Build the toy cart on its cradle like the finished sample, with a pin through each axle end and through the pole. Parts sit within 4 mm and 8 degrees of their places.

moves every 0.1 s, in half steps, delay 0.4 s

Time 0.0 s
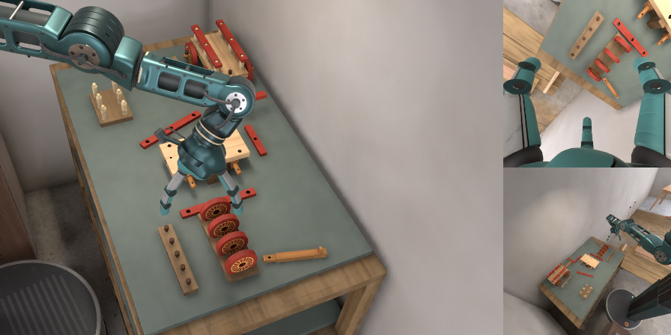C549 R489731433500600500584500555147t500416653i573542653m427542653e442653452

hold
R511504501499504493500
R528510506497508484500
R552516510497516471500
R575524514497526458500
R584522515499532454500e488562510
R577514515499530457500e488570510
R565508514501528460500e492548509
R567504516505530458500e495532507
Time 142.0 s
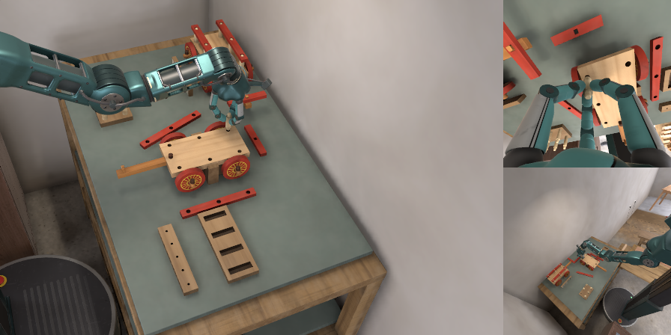C549 R503773532500600499455499411010t500488652i512507652m488507652e434718492

R500512500i486494492
R500508500i486494492m515492491
Ri486494492
Ri486494493
Ri486494493
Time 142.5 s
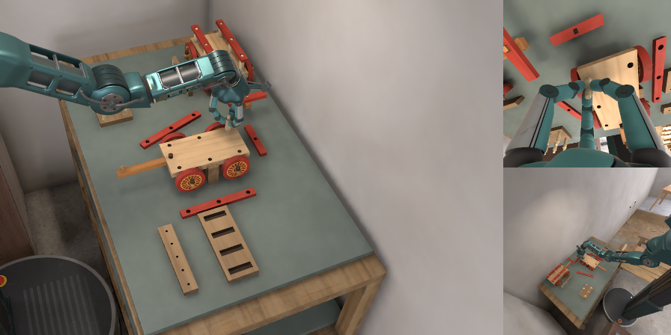C549 R503776532500600499455499411010t500488652i512507652m488507652e434718492

Rt500508496i487494493m514493492
Rt500504498i494497497m506497497
R500500500500498500500t500499500i500500499m499500500
Ri501501500
R500500500500498500500t500498500i501501500m499501500
Rt500498500i502501500m499501500
Rt500496500i503502500m497502500
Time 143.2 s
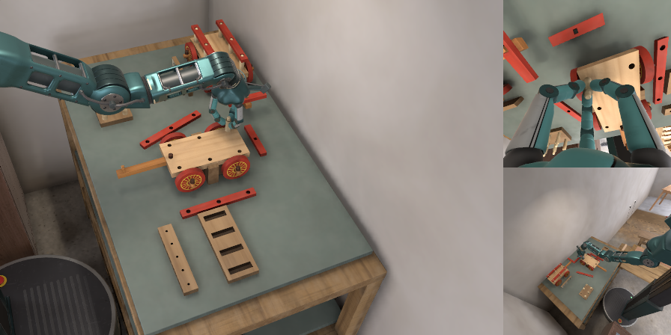C549 R503777532500600499455499410012t500487652i513507652m487508653e434718492

R500486500t500495500i504502500m496502500
R500466500t500498500i501500500m499500500
R488452504500498500500t500497500i502501500m498501500
R473450511500494500500
R445468524500488500500
R418492535500484500500t500499500
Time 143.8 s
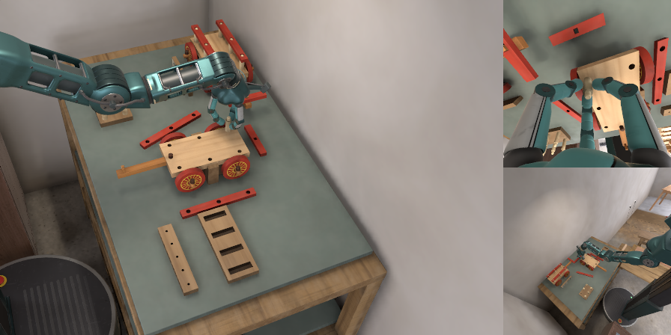C549 R503775532500600499456499410021t500481652i517510652m483510653e434718492

R399510543498480501500
R397514544498480501500
R397514544501480502500
R399514543501480502500
R399512543501480502500
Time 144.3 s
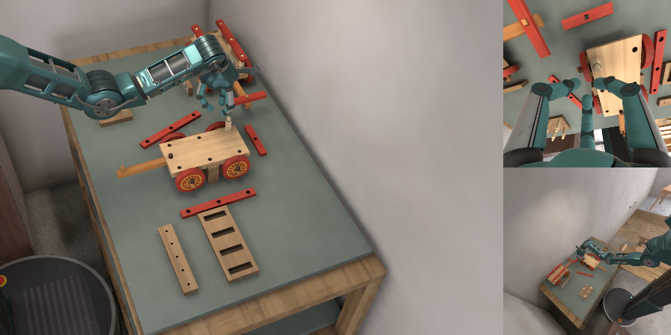C549 R490768538501600500464500407025t500479652i518510652m482510653e424727494

R400512545498480501500
R400514545498480501500
R400514545500480500500
R399512543501480502500
R399512543501478502500
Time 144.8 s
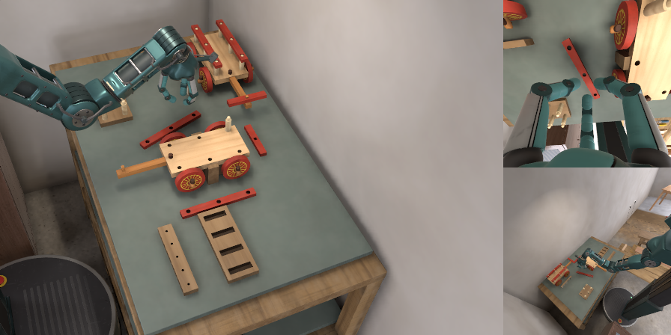C549 R464771549500600500482500402025t500479652i518510652m482510653e409737496

R399512543501478502500
R399514543501480502500
R400512545501480502500
R399512543500480500500
R400512545500480500500
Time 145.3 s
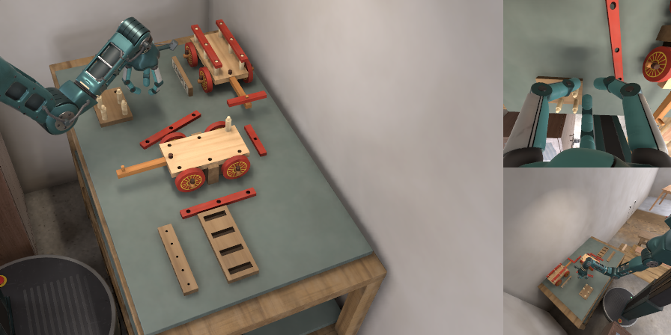C549 R438774560501600500500500400025t500479652i518510652m482510653e396742497

R403512542501480502500
R424518533501484502500
R452524520500490500500
R478522508
hold
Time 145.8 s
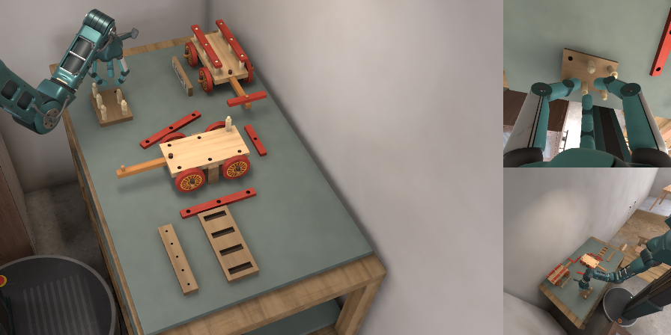C549 R412777571501600500518500402025t500479652i518510652m482510653e386744499

R500502500501500502500
hold
hold
R500508500
R500520500t500501500m502499499
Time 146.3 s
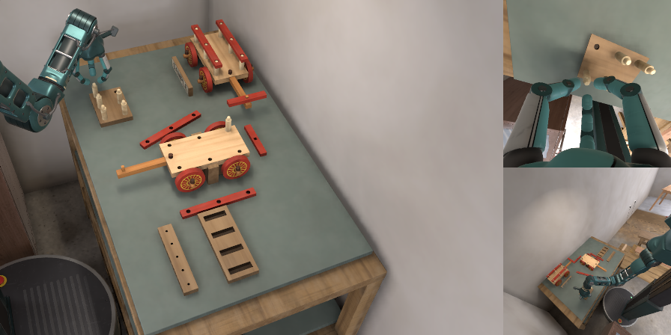C549 R403781575501600500524500403025t500479652i518510652m482510653e383744499

R500530500t500504500i496498500m505497499
R500534500t500504500m505497500
R500534500t500504500i496498500
R499530498t500504500i496498500m504498500
R499518498t500504500i496498500m504497500
